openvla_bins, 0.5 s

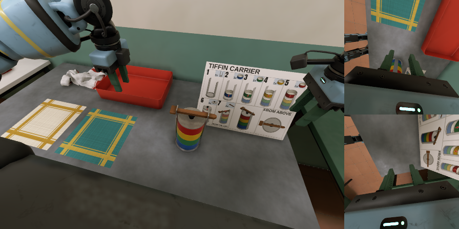R 346 0 361, 0 64 77, 24 -74 62, 42. L -168 -104 443, 0 64 77, 24 -74 62, 41. Base. Head 14 50. Camera 565, 0 -64 -77

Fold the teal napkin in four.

128 128 128 128 128 128 97 128 128 128 128 128 128 95 119 186 128 128 128
